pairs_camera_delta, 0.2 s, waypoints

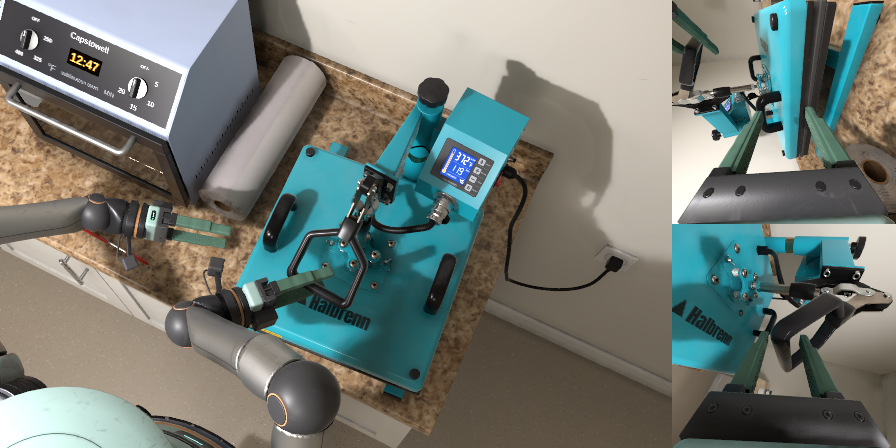R -24 92 1186, 86 -25 43, 27 -50 -82, 45. L -213 24 1356, 96 19 22, -28 34 90, 62. Camera 1457, 2 -40 -92

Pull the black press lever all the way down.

R: position x=-18 y=+14 z=-14 | L: position x=+0 y=+0 z=+0
